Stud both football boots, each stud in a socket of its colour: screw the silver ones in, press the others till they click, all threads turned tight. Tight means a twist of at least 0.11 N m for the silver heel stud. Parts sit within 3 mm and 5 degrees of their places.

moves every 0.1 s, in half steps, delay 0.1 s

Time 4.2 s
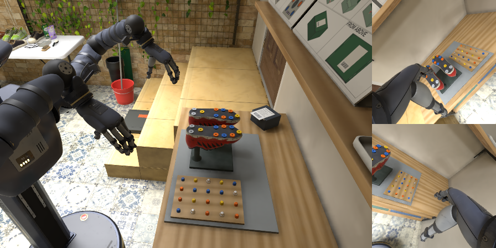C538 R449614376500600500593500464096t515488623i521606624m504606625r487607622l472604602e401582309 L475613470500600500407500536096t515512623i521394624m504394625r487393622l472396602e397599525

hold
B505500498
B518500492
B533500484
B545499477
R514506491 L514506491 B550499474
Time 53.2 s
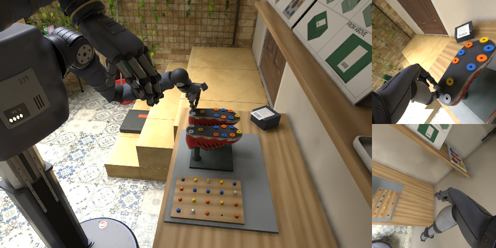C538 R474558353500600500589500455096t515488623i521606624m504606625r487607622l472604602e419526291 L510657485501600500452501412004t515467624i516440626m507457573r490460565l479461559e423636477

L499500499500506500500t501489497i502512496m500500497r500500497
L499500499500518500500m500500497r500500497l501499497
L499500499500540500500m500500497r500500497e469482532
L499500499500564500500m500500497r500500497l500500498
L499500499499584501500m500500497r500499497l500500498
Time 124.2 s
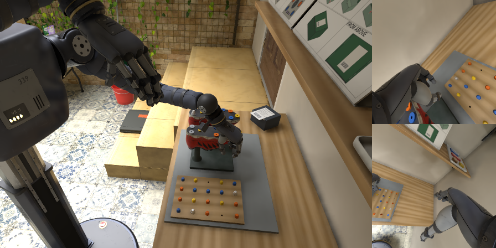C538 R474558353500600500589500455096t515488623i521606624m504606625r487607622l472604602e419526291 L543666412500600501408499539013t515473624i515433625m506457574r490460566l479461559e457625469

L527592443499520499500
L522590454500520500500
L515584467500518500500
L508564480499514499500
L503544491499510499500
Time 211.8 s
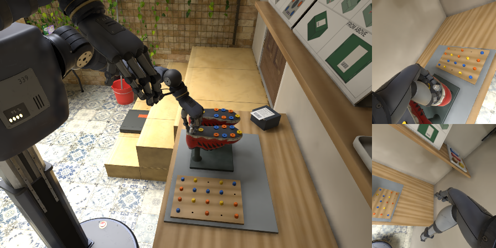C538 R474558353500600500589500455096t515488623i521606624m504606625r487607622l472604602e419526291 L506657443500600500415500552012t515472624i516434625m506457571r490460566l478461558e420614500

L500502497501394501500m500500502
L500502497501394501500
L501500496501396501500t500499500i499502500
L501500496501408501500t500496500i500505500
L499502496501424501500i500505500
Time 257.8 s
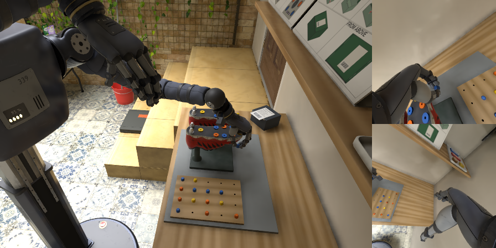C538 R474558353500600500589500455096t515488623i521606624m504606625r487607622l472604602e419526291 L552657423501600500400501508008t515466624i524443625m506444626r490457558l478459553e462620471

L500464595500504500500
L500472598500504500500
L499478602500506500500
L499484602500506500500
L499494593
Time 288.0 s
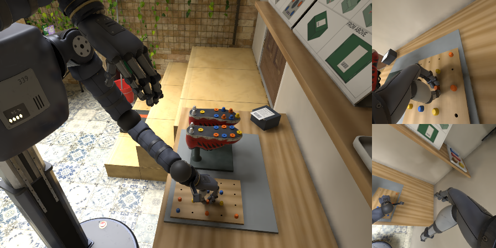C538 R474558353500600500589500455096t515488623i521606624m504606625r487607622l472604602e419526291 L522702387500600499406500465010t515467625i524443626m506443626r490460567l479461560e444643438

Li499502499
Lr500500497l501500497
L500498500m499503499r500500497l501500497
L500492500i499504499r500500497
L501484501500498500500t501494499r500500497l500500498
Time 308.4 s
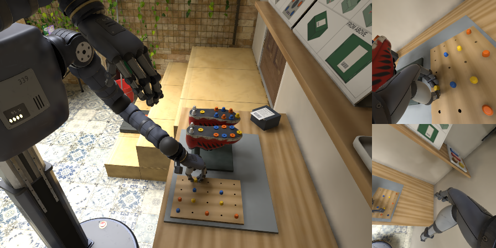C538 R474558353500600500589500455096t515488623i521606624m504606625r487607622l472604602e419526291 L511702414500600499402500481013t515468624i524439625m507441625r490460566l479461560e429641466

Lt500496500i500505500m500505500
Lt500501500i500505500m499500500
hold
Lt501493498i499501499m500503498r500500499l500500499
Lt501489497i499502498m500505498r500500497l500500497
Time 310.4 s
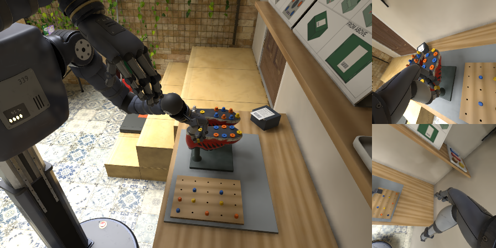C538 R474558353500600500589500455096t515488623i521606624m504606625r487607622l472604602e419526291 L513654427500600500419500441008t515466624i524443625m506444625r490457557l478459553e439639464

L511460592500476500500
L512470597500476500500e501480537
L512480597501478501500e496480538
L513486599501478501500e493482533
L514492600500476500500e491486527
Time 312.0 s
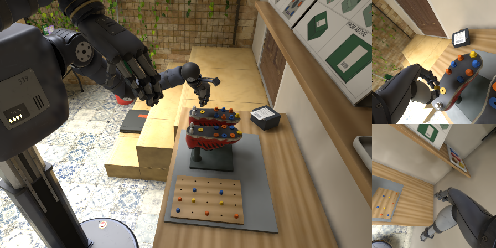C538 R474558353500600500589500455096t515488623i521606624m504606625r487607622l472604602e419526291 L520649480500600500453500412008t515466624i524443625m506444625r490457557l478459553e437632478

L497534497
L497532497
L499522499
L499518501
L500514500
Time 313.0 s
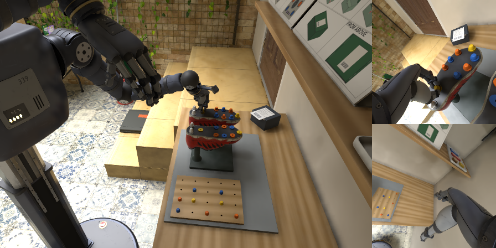C538 R474558353500600500589500455096t515488623i521606624m504606625r487607622l472604602e419526291 L520657479500600500453500412008t515466624i524443625m507444625r490457557l478459553e433634477

L500498500t501500500i500500501m500501500
Lt500501500i500498500m500498500
L500494500t500502500i500497500m500497500
L500488500t500504500i500496500m500496500
L499482499t500505500i500494500m500493500r500500502l500500502
L491482492t500502500r500502504l500500503
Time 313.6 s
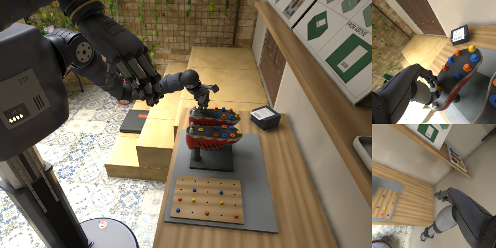C538 R474558353500600500589500455096t515488623i521606624m504606625r487607622l472604602e419526291 L520656479500600500453500412014t515469624i524440626m507441625r490457557l478459553e434634477

L484486488r500500504l500500503e494498506
L481494488r500502505l501502503
L484502488r500501505l501502503
L491512492l501501503
L497520497l500500502
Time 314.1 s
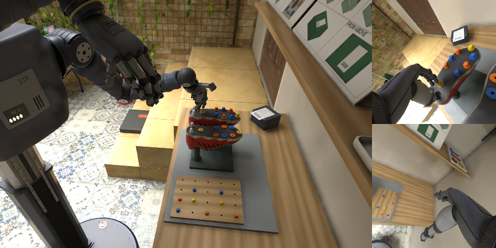C538 R474558353500600500589500455096t515488623i521606624m504606625r487607622l472604602e419526291 L516653477500600500453500412021t515471624i524435626m507435625r490460564l479461557e432634477

L499526499
L499536499
L499536499
hold
hold
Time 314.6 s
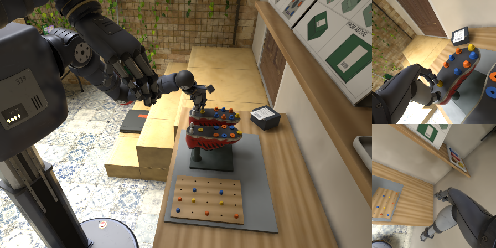C538 R473558352500600500589500455096t515488623i521606624m504606625r487607622l472604602e419526291 L516654477503600501454503411021t515471624i524436624m507435625r490459566l479461559e431634477

L497512497t500502500i500496502m500498500
L497490494i500495502
L503476486499502504500i499496501
L508466472499506501500i500499500
L512470445499510501500i500501499
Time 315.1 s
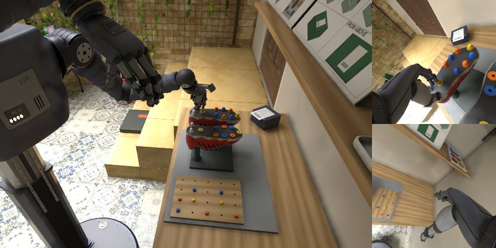C538 R474559353500600500589500455096t515488623i521606624m504606625r487607622l472604602e419526291 L516652475501600501453501412026t515473624i524432626m507433625r490459566l479461559e433634477

L516480421500512500500e539496480
L520492408500516500500
L524500406500520500500
L525508405499522501500
L522512405499522501500
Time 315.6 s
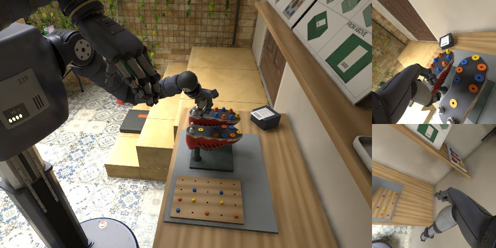C538 R474558352500600500589500455096t515488623i521606624m504606625r487607622l472604602e419526291 L521648454500600501442501419025t515473624i524433625m507433626r490459566l479461559e442634470

L520516405499520499500
L518520406499520499500
L520526408500520500500
L521532409500520500500e521504459
L521538412499522499500
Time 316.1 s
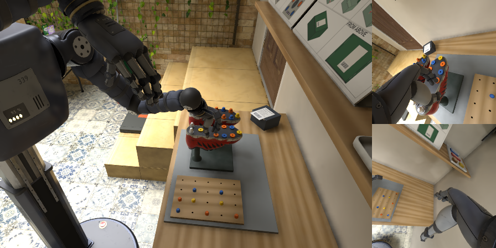C538 R474558353500600500589500455096t515488623i521606624m504606625r487607622l472604602e419526291 L526653428500600501427500432025t515473624i524433625m507433626r490459566l479461559e449637457

L520544416499522499500
L517550419500520500500
L517554422500520500500
L517560425499520499500
L514568430499520499500
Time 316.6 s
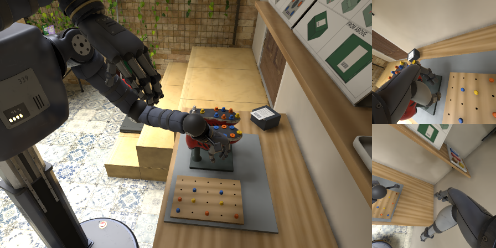C538 R474558353500600500589500455096t515488623i521606624m504606625r487607622l472604602e419526291 L531666405500600501415500448025t515473624i524433625m507433626r490459566l479461559e453638445

L513574438499522499500
L513576446499522499500
L511578455500520500500
L508576466500518500500
L505560480499514499500e501500493
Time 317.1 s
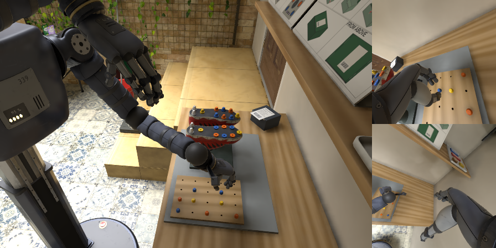C538 R474558353500600500589500455096t515488623i521606624m504606625r487607622l472604602e419526291 L535686388500600501406500466025t515473624i524433625m507433626r490459566l479461559e453639436

L501542493497508500500e501500501
L500522500
L499508501500502500500
hold
hold
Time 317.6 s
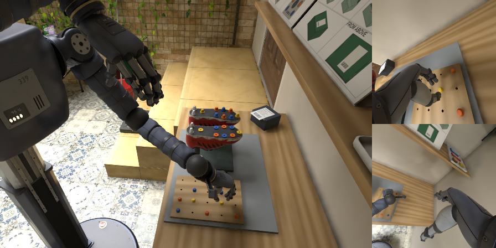C538 R474558353500600500589500455096t515488623i521606624m504606625r487607622l472604602e419526291 L535696386500600500404500473025t515473624i524433625m507433626r490459566l479461559e453639434

hold
L501514501499500499500
L500526503t500498500i500503500m500502500
L499530501t500496499i500501500m499503499
L500524500t500497500i500502500m500504500
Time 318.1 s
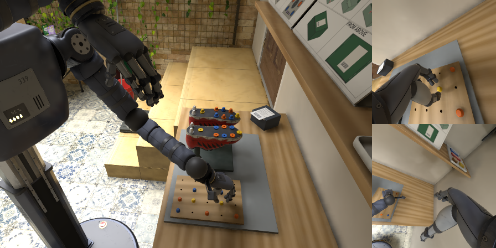C538 R474558353500600500589500455096t515488623i521606624m504606625r487607622l472604602e419526291 L535700386500600500404500473023t515472624i524435625m507434625r490459566l479461559e452639434

L500514500t500496500i500504500m500505500
L500506500m500505500
Lt500497500i500504500m500505500
Lt500497500i500504500m500505500
Lt500496500i500504500m500505500
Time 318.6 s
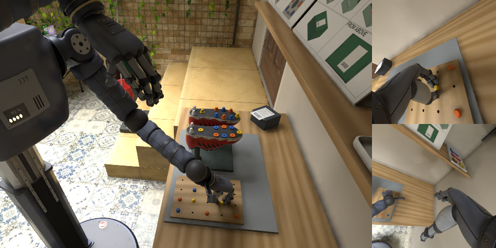C538 R474558353500600500589500455096t515488623i521606624m504606625r487607622l472604602e419526291 L535702386500600500404500473012t515467624i524439625m506442625r490459566l479461559e452640433

Lt500501500i500505500m500501500
Lt500499500i500501500m500501500
Lt500494498i500501499m500503498r500500499
Lt501492498m500504498r500500497l500500497
Lt501494498
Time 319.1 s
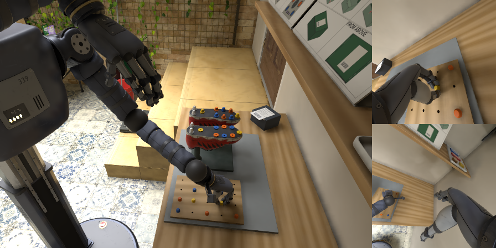C538 R474558353500600500589500455096t515488623i521606624m504606625r487607622l472604602e419526291 L535702386500600500404500473009t515467624i524442625m507444625r490459565l479461559e452640433

Li499502499r500500497
L500492500t500495499i499503499r500500497l501499498
L500482500l501499498
L501466504r500499498
L503450508500502500500t500494498l500499499
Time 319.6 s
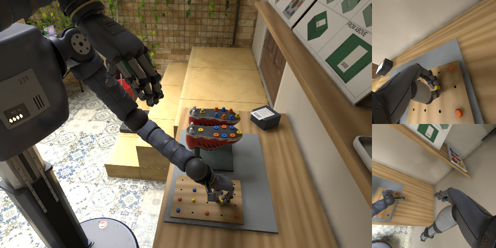C538 R474558353500600500589500455096t515488623i521606624m504606625r487607622l472604602e419526291 L535700386500600500404500473009t516466624i524442625m507444625r490459561l479460555e452640434

L506434520r500499498
L510422532500504500500l500500499
L518416545t500493498e516484549
L519418555500502500500l500500499e519480552
L524420565500502500500r499499499
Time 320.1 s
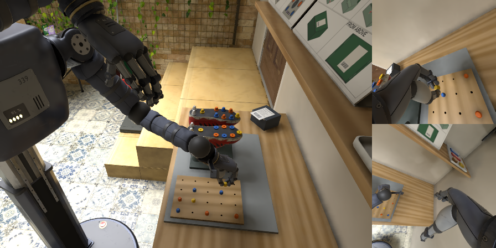C538 R474558353500600500589500455096t515488623i521606624m504606625r487607622l472604602e419526291 L539680395501600500403501475008t516466624i524442625m507444625r490458559l479459553e454637443

L527426570499504501500
L528432574499504501500l500500499
L527436579
L528442583500502500500
L531446586500504500500
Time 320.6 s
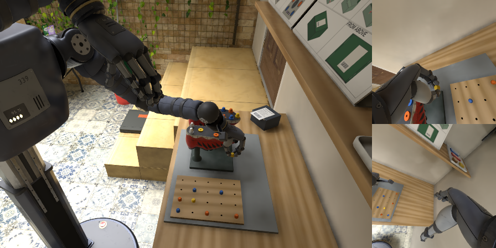C538 R474558353500600500589500455096t515488623i521606624m504606625r487607622l472604602e419526291 L546661415500600499403500478008t516466624i524442625m507444625r490457558l478459552e459631457

L533450587
L533456587500502500500
L530466582501502499500e506464545
L527478573501502499500e505470538
L519496552500502500500
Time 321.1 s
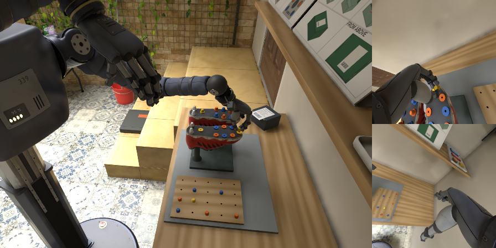C538 R474558353500600500589500455096t515488623i521606624m504606625r487607622l472604602e419526291 L555649438501600500402501480008t516466624i524442625m507444625r490457558l478459552e461622470

L510510530500502500500
L504510513
hold
hold
hold
hold
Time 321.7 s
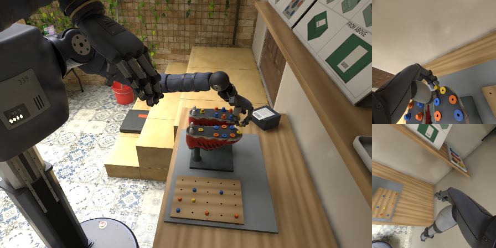C538 R474558353500600500589500455096t515488623i521606624m504606625r487607622l472604602e419526291 L557650444501600500402501482008t516466624i524442625m507444625r490457558l478459552e461620473

L497518500
L497534500501500501500
L497532500
L499522499t499493498r500500499
L499518499
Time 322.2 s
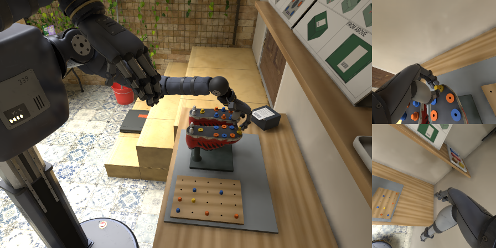C538 R474558353500600500589500455096t515488623i521606624m504606625r487607622l472604602e419526291 L557656444500600500402500482008t516466624i524442625m507444625r490457558l478459552e460621472

L500514500
L500508500
hold
hold
Lt500497499i500502499m500502499
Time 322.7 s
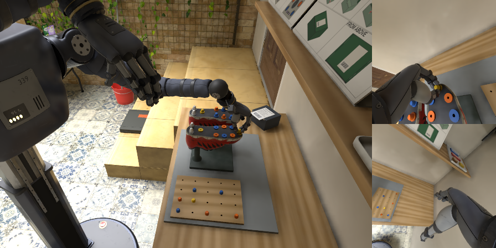C538 R474558353500600500589500455096t515488623i521606624m504606625r487607622l472604602e419526291 L557658444500600500402500482008t515465624i524441625m507444625r490458557l478459552e460622472

L500500500t500501500i500501500m500501500
L500498500t500502500i500498500m500499500
L499496501t500503500i500497500m500497500
L499488499t500504500i500496500m500496500
L497482500t500502500i500496500m500496500
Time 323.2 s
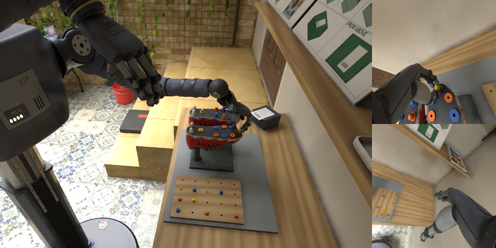C538 R474558353500600500589500455096t515488623i521606624m504606625r487607622l472604602e419526291 L557658444500600500402500482013t515468624i524439625m507441625r490458557l478459552e460622472

L490480502t500501500i500498500m500494500r500501502l500500502
L482484505t500501500i500499500r500502504
L479494505r501503504l501501505
L482504505i500499500r501502504l501501503
L489514503r500501503l500500503
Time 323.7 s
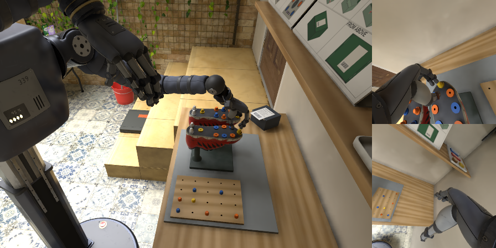C538 R474558353500600500589500455096t515488623i521606624m504606625r487607622l472604602e419526291 L553655445500600500402500482020t514470624i524436625m507435625r490460561l478460556e458621475

L497522500l500500502
L499534499r500500502
L497544500i500498501
L497544500i500497502r500499501l500500501
L494544500r500499501l501501501
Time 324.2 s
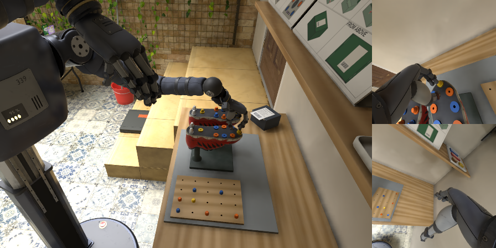C538 R473558352500600500589500455096t515488623i521606624m504606625r487607622l472604602e419526291 L553656445504600500402504481019t514471624i523438623m507435625r490461565l478460558e456622475

Li501495503
hold
L494540500t501503501i501491503m499498500
L494516500i501490503
L496492499i501489503
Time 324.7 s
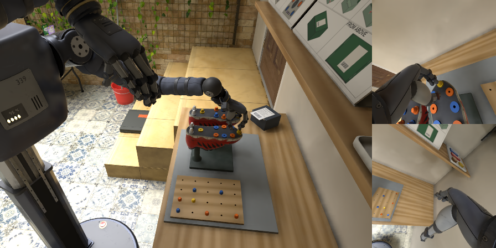C538 R473558352500600500589500455096t515488623i521606624m504606625r487607622l472604602e419526291 L553656445504600500402504481022t515472624i523437624m506434625r490460566l479461559e456623475

L497476489
L492468473500502503500i501497501
L482480447500506503500i500504499
L472498423500508500500
L469522411500508500500i499504499
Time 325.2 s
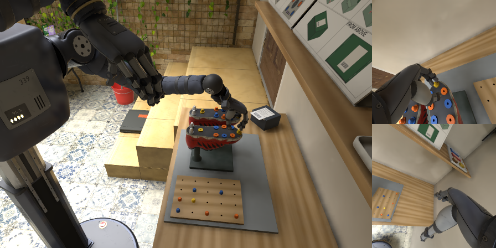C538 R474558353500600500589500455096t515488623i521606624m504606625r487607622l472604602e419526291 L550651437500600500401500484027t515474625i524431627m506433625r490460566l479461559e458622474

L472540409500508500500
L473552413500510500500
L473562418500510500500
L475570425499510501500e488524463
L476578433499510501500e487522468
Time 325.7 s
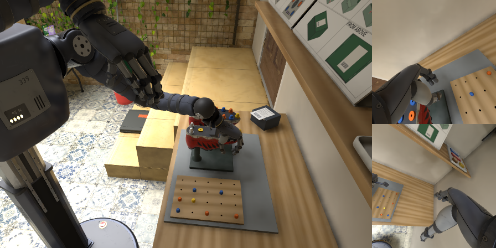C538 R474558353500600500589500455096t515488623i521606624m504606625r487607622l472604602e419526291 L542664413500600500400500493026t515474625i523433626m506433625r490460566l479461559e456630463

L481586442500510500500
L484592451500510500500
L488588463499510499500
L491580475499508499500
L494562486500506500500
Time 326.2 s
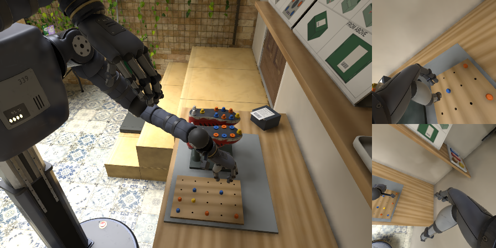C538 R474558353500600500589500455096t515488623i521606624m504606625r487607622l472604602e419526291 L537688400499600500400499502026t515474625i523433626m506433625r490460566l479461559e452636454

L497540494500504500500
L497520497
hold
hold
L501500501
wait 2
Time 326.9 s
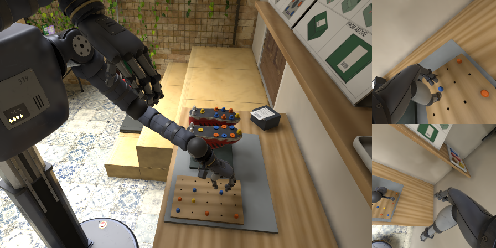C538 R474558353500600500589500455096t515488623i521606624m504606625r487607622l472604602e419526291 L536696398499600500400499505026t515474625i523433626m506433625r490460566l479461559e450638451

L503506500501500499500
L504512501
L503518500
L503522500499500499500t500498500i500502500
L500522500t500494499i500504499m500503499
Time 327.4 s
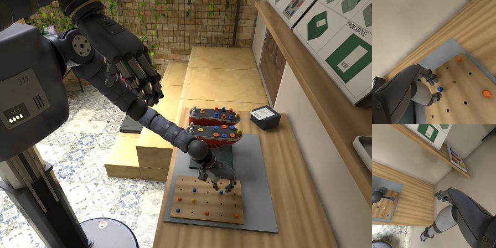C538 R474558353500600500589500455096t515488623i521606624m504606625r487607622l472604602e419526291 L537699398500600500400500505026t515474625i523433626m506433625r490460566l479461559e450638450

L499520499t500496500i500505500m500504500
L499512499t500495500i500506500m500505500
L500504500t500496500i500505500m500504500
Lt500495500i500507500m500505500
Lt500497500i500506500m500505500
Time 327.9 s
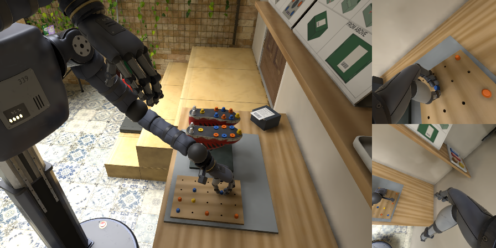C538 R474558353500600500589500455096t515488623i521606624m504606625r487607622l472604602e419526291 L537702398500600500400500505013t515467625i524441626m506439625r490460566l479461559e450639449

Lt500500499i500501499m500505500
Lt500500499m500505500
L500502500m500505500
Lt500495499i500503499m500500499
Lt500491498i499505499m500501498r500499498l500499498
